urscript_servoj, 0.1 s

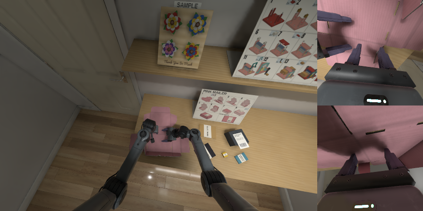R joints 9 2 -3 56 -62 -40 -33, 404 -43 21, 2 65 -76, -100 3 0, 80. L joints 4 -6 -22 80 1 -84 19, 421 43 73, 0 -7 -100, 4 100 -7, 50. Torso joints 731. Base. Head 0 63. Camera 224 0 945, 45 0 -89, 0 -100 0
servoj([0.1614, 0.0286, -0.0562, 0.9773, -1.0832, -0.7047, -0.5780]) # right
rq_move(38) # right
servoj([0.0662, -0.1021, -0.3914, 1.3910, 0.0191, -1.4617, 0.3395]) # left
rq_move(120) # left
set_torso([0.731])
set_base([0.000, 0.000, 0.0000])
set_head([0.0011, 1.1007])

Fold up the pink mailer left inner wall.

servoj([0.1586, 0.0273, -0.0710, 0.9576, -1.0529, -0.7006, -0.6044]) # right
servoj([-0.0410, -0.0593, -0.3163, 1.5373, -0.0146, -1.4972, 0.2896]) # left
set_base([0.000, 0.000, -0.0004])
